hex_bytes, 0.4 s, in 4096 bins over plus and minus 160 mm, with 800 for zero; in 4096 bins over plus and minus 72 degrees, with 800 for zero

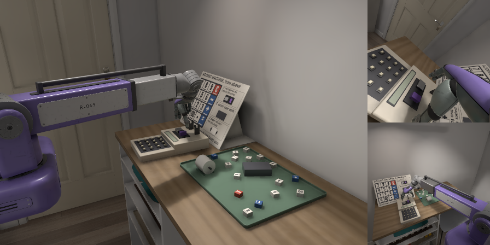R -23 434 1207, 6 100 6, -36 -4 93, 93, tips 15 -10 122, 24 103 119, 6 105 123, -9 31 78, -18 32 70. Base. Camera 558, -1 34 94, 100 4 0

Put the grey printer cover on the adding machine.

65A4A876680D81088227B80189780A7FE7A5816801783803800800800800800800800800800
